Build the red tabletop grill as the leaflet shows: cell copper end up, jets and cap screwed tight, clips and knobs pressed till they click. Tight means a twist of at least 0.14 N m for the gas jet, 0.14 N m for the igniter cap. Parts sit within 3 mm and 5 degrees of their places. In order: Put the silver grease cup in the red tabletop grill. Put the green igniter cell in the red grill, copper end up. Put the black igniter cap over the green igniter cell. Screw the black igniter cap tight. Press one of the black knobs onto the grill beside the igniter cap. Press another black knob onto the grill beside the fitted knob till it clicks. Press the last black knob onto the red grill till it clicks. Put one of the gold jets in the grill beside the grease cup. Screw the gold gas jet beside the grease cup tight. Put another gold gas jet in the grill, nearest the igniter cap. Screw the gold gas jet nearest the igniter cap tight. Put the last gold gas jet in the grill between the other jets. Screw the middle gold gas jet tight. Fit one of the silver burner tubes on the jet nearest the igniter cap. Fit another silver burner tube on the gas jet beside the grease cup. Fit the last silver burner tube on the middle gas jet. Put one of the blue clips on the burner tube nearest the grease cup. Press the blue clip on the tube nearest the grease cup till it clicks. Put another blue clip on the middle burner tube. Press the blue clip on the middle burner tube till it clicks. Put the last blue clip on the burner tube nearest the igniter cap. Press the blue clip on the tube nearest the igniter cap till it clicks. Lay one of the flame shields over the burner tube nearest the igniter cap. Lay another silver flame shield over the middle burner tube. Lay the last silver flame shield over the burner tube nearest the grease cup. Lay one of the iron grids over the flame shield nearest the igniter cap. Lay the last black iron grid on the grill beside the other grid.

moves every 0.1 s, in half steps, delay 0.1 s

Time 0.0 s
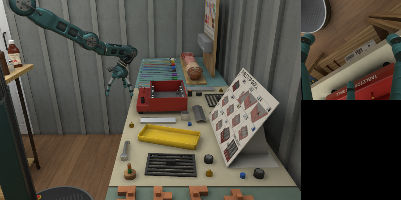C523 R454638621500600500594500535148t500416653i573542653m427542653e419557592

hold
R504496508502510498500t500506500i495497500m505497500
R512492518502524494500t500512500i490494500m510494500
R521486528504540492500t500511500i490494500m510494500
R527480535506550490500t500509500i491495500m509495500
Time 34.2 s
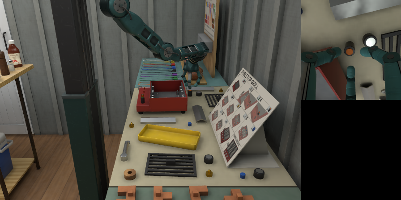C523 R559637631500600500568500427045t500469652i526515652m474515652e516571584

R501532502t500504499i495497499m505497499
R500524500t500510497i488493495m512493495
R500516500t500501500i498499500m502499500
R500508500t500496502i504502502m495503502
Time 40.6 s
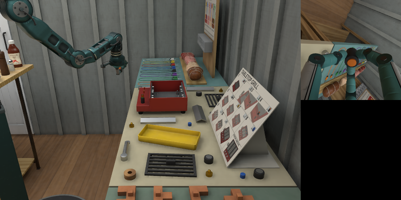C523 R450613650500569573506428569022t500482652i517510652m483510652e405576577

Ri480491489m521489488
Ri480491489m521489488
Ri480491489m521489488
Ri480491489m521489488
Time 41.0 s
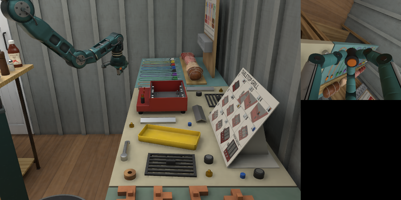C523 R450613651500569572506428569022t500482652i517510652m483510652e405576577

Ri480491489m521489488
Ri480491489m521489488
Ri480491489m521489488
Ri480491489m521489488
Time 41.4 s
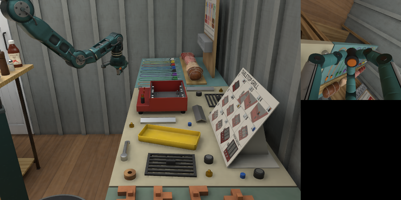C523 R450613651500569572506428569022t500482652i517510652m483510652e405576577

R505500491499494498500i480491489m521489488 B500500500
R518502472494482490500i480491489m521489488
R532502451492468483500i480491489m521489488
R541498432489458480500i480491489m521489488
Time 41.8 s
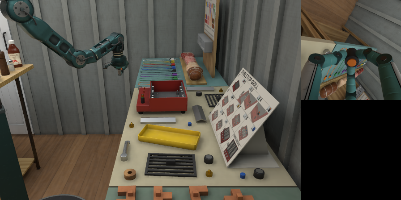C523 R452614647497571571497429571022t500482652i517510652m483510652e406576576

R546494421485452477500i480491489m521489488
R548492416482450476500i480491489m521489488
R547490411480448474500i480491489m521489488
R545490409480446474500i480491489m521489488
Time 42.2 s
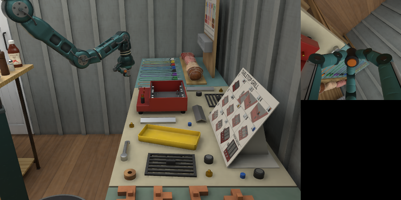C523 R462613630486579559462440571022t500482652i517510652m483510652e411575572

R545490409480446474500i480491489m521489488
R545488409478444475500i480491489m521489488
R545488409478444475500i480491489m521489488
R545488409478446473500i480491489m521489488
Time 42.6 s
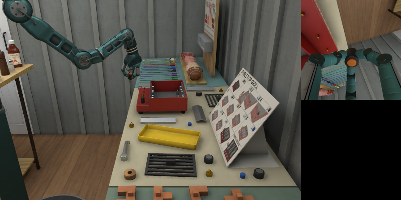C523 R471610610481590540427460555022t500482652i517510652m483510652e415574567

R543490408478446473500i480491489m521489488
R543492410476446475500i479491489m521489488
R541496416476446475500i479491489m521489487
R535506423477450477500i480491489m521489487
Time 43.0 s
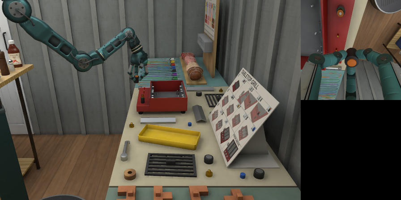C523 R482609589489598516404485522022t500482652i517510652m483510652e416576560

R528520435480456480500i480491489m521489488
R518530455484462483500t500515493i479491489m521489488
R509534473487472486500i479491488m521489487
R503534488492484492500i479491488m521489487
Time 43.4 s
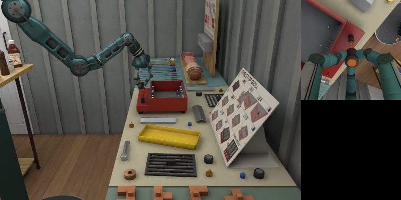C523 R486614578498600502400498496022t500482652i517510652m483510652e412581555

R499530496i479491488m521489487
Ri479491488m521489487
R500504500501500498500t500515492i479491488m522489487
Ri478491488m522489487
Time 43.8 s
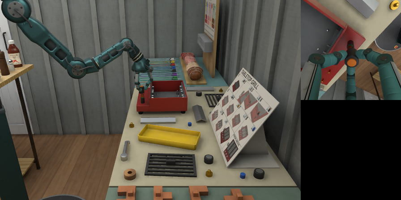C523 R486618577500600500400500493022t500482652i517510652m483510652e411582554

Ri478491488m522489487
R500506500500498500500t500516492i477490487m523488486
R504516499499498502500i477490487m523488486
R506526500499498502500i477490487m524488486
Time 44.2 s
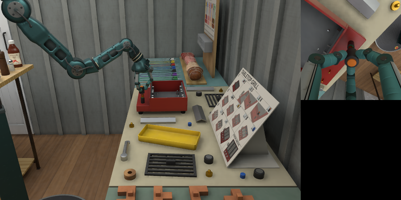C523 R487619577500600500400500492021t500483652i517510652m483510652e410582554

R504526499i477490487m523488486
R500526500i477490487m523488486
R500522500i477490487m523488486
R500516500i477490487m523488486
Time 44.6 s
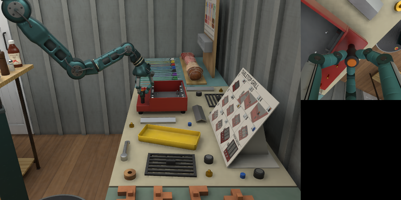C523 R487624577499600500400499491021t500483652i517510652m483510652e410582554

R500510500i477490487m523488486
R500508500i477490487m523488486
Ri477490487m523488486
Ri477490487m523488486
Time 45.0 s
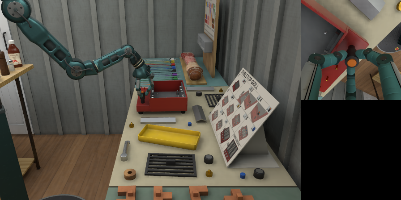C523 R487626577500600500400500491021t500483652i517510652m483510652e410583554

Ri477490487m524488486
Ri477490487m523488486
R500502500500520500500i477490487m523488486
R496502499500558500500i477491487m523488486
R496502501500590500500i477491487m524488486
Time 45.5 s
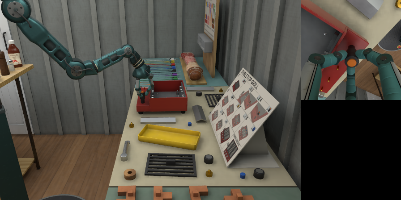C523 R487626577500600500400500502021t500483652i517510652m483510652e409583554

R496502501499602502500i477491487m524488486
R498502501499606502500t500517491i477491487m524488485
R497502503499606502500i477491487m524488485
R497502503500604500500i477491487m524488485
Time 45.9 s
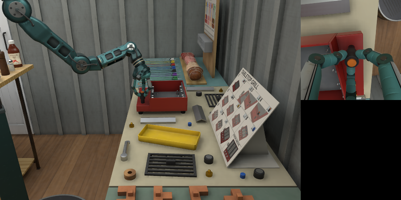C523 R487626577500600501427499568021t500483652i517510652m483510652e414578560

R499502504499604502500i476490486m524488485
R499502504499602502500i476490486m524488485
R501502504499594502500i476490486m525488485
R501502504499584502500i475490486m525488485
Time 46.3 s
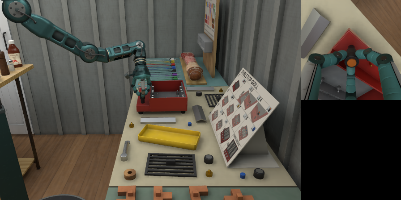C523 R487626577501600500499500600021t500483651i517510652m483510652e427562567

R501500504499554502500t500518491i475490486m525488485
Ri475490486m525488485
R501500502502504501500i475490486m525488485
Ri476490486m524488485
